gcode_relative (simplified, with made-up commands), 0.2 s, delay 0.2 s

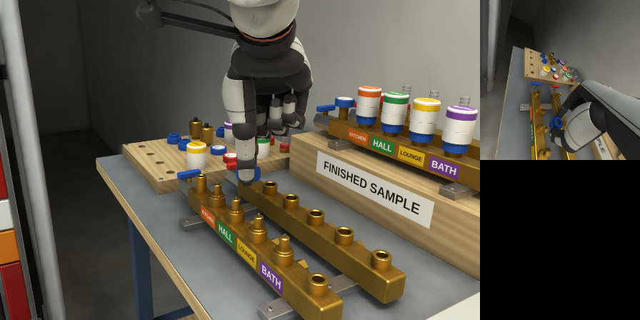R 532 -264 993, 1 1 -100, 74 67 2, 16, tips 22 40 176, 22 91 177, 10 64 89, -14 61 80, -31 59 72. Base. Camera 153 -672 1202, 62 70 -34, 75 -66 2

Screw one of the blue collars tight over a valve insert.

G91 G1 X-12.7 Y-36.2 Z-3.8 A0.1 B-0.1 C2.4 S0.2
